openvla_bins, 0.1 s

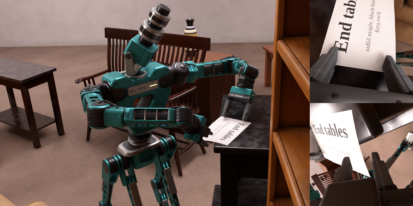R 196 135 1454, 48 41 78, -37 90 -24, 38. L 335 55 1602, -36 90 -22, -80 -18 58, 80. Camera 1751, -8 -92 -39

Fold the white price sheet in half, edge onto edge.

131 127 131 128 128 128 102 128 128 128 128 128 128 217
